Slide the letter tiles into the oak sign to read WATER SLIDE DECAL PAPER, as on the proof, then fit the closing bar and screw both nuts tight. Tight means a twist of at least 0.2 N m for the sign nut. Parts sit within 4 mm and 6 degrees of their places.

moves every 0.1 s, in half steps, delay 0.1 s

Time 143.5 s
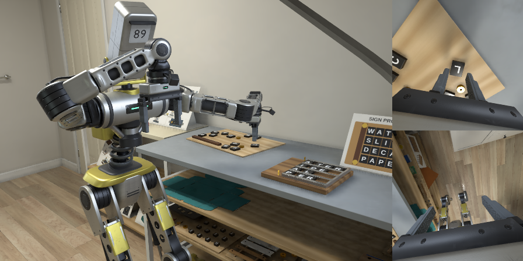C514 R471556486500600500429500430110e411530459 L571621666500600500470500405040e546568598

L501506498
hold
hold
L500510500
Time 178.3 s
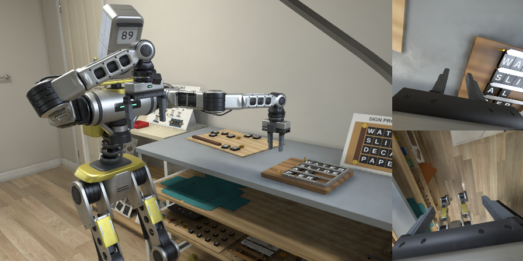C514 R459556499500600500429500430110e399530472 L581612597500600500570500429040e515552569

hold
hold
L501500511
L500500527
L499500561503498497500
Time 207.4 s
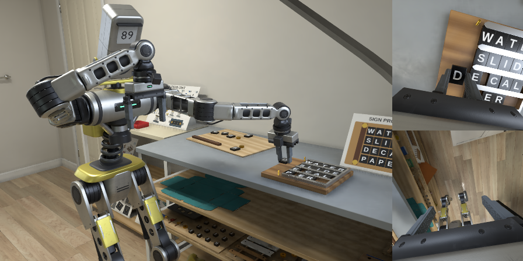C514 R459556500500600500429500430110e399530472 L586618573514598515570501429033e506559561

hold
hold
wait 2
L499508502
L499516502500502500500
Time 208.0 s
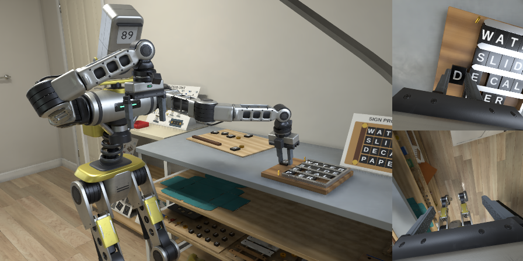C514 R459556500500600500429500430110e399530472 L586619573515598515570500429033e506559561

L499524502
L500526500
L501518496
L506506494
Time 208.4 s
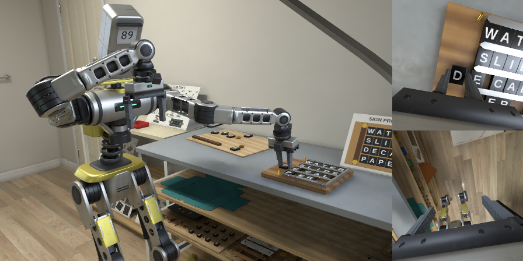C514 R459556500500600500429500430110e399530472 L586624573515598515569500428033e506562562

L513504487
L521504481
L523504476
L522504478
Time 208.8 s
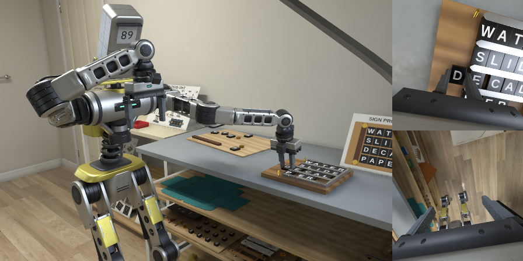C514 R459556500500600500429500430110e399530472 L588624571515598515569500428033e509562564

L516504484
L509504490
hold
hold
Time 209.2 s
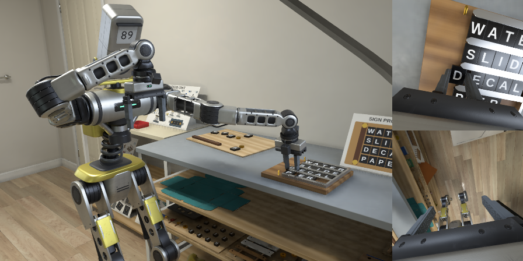C514 R459556500500600500429500430110e399530472 L592624568515598515569500428033e512562567

hold
L500500500500500500500
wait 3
L500502500500500500514
L500502500500500500507
hold
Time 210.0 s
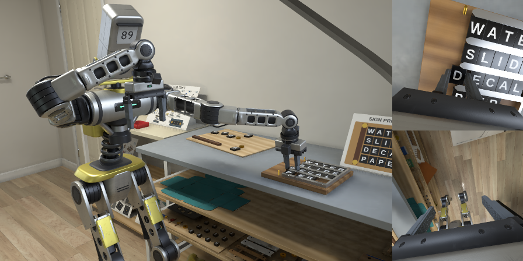C514 R459556500500600500429500430110e399530472 L591624568515598515569501428046e512562567

hold
L502490501
L503470499
L499462502498500499500
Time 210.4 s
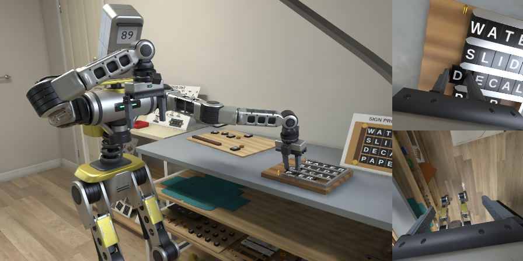C514 R459556500500600500429500430110e399530472 L592623568515598515569500428040e512562567

L489476509494500504500
L473492525490500511500
L454502546481500521500
L450510551478500522500
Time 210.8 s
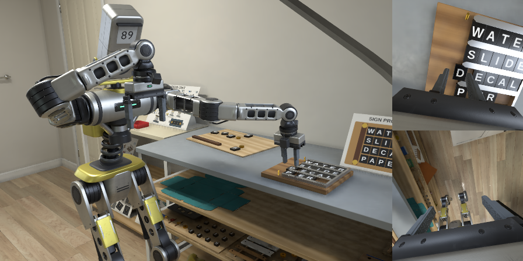C514 R459556500500600500429500430110e399530472 L589618570511599511569500428040e511559565

L469522532487500515500
L491530510e506506506
L498528499499500502500
L503516499
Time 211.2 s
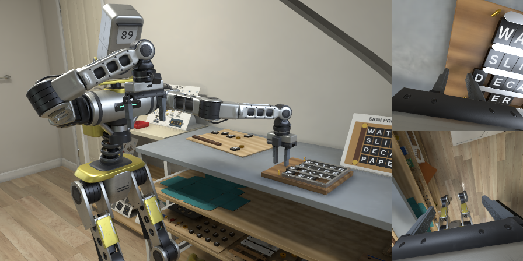C514 R459556500500600500429500430110e399530472 L582623577500600500569500428040e511558566

L503508497
L509502492
L515500486
L518500483
